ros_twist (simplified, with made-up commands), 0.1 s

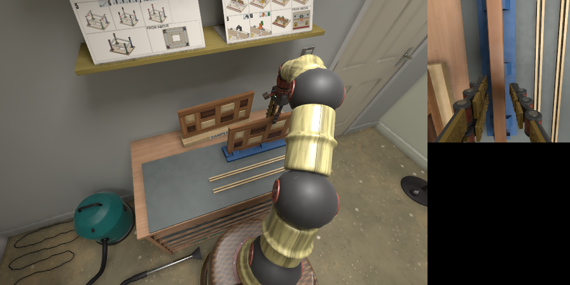R 592 -394 252, 0 -1 -100, -100 4 0, 33. Camera 49 159 947, 57 -22 -79, -36 -93 0

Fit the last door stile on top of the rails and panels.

twist: {linear: {x: -0.005, y: 0.005, z: 0.028}, angular: {x: 0.00, y: 0.00, z: 0.00}}
gripper: {position: 0.033}
